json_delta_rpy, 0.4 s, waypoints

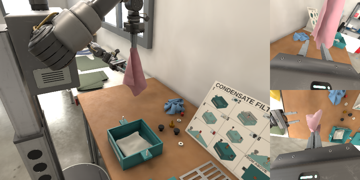R 465 54 1210, 0 0 -100, 41 -91 0, 2. L 467 179 1015, 31 -93 -17, -95 -32 1, 40. Base. Camera 81 -813 1454, 36 80 -48, 91 -41 0

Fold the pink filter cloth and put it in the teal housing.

{"right": {"position": {"x": -0.2, "y": 0.0, "z": 0.0}, "rotation": {"roll": 0.0, "pitch": 0.0, "yaw": 0.4}, "grip": 0.00}, "left": {"position": {"x": 5.5, "y": -15.4, "z": -2.5}, "rotation": {"roll": 0.0, "pitch": 0.0, "yaw": -0.5}}, "base": {"forward": -0.1, "left": 0.0, "turn_left": 0.0}}
